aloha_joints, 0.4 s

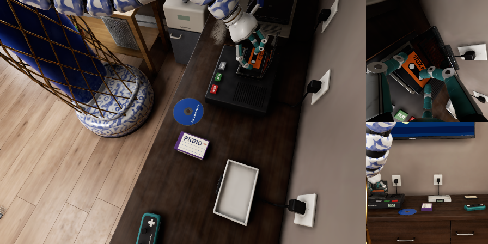R joints -18 11 -5 17 -25 -21 85, 903 61 127, 67 -1 -74, 36 -87 33, 64, tips 0 -53 148, -7 -4 132, -50 32 146. Torso joints 594. Camera 885 -459 656, -25 33 -91, 93 35 -13
[-0.307, 0.192, -0.090, 0.298, -0.439, -0.365, 1.479, 0.45, 0.000, -0.053, 0.148, -0.007, -0.004, 0.132, -0.050, 0.032, 0.146, 0.594]

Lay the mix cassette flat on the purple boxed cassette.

[-0.364, 0.172, -0.083, 0.336, -0.581, -0.422, 1.688, 0.34, 0.000, -0.042, 0.147, -0.007, -0.004, 0.132, -0.040, 0.019, 0.146, 0.594]
